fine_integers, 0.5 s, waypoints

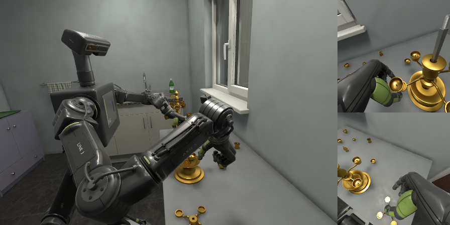R 475 -280 256, -40 42 -81, 92 17 -36, 30, tips 15 16 124, 15 78 125, 7 44 74, -10 40 66, -22 39 60. L 442 91 189, 3 -35 -93, -99 -11 1, 23, tips 15 -19 124, 15 -70 125, 6 -45 63, -10 -43 56, -22 -42 51. Base. Camera 321 -762 572, 6 96 -28, 99 -9 -8
47455,-27994,25577,-17062,-18600,-493,2984,1534,1596,12416,1528,7775,12537,657,4383,7441,-985,4047,6565,-2170,3866,5964,44217,9148,18888,21362,-19159,3867,2328,1492,-1909,12412,1465,-7006,12538,641,-4467,6294,-1029,-4315,5590,-2197,-4157,5081,0,0,0

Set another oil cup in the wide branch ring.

47451,-28010,25577,-17071,-18604,-495,2980,1539,1581,12419,1526,7852,12563,659,4385,7452,-989,4047,6513,-2112,3913,5943,44799,7938,17745,21373,-19151,3885,787,1584,-3214,12201,1698,-5720,12262,640,-4469,6286,-1065,-4269,5546,-2125,-4073,5141,4,7,-1
